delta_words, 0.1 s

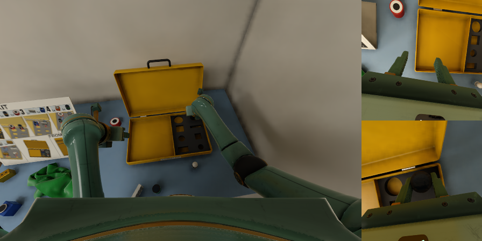R 76 610 464, -6 87 49, 99 -1 14, 41. L -253 491 258, -1 91 42, 100 1 0, 60. Base. Head 0 56. Camera 676, 0 83 56, 100 0 0

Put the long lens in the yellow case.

R down 4 near 1 close 10 L right 0 B500500500
